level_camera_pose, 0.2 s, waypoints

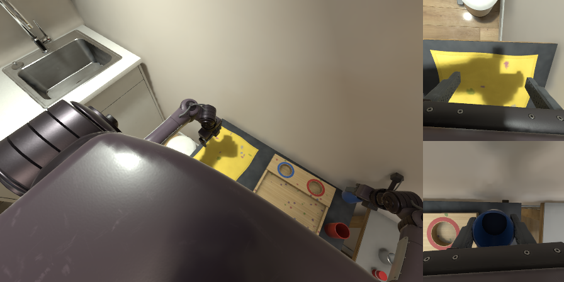R 607 737 132, 17 94 29, 86 0 -51, 56. L 1 749 415, 9 99 11, 63 -14 77, 110. Base. Camera 841, 0 89 46, 100 0 0
R652684283517594529586500449056 L500687354509599511563486577110 B500500500

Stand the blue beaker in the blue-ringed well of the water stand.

R642682288518594529586499448051
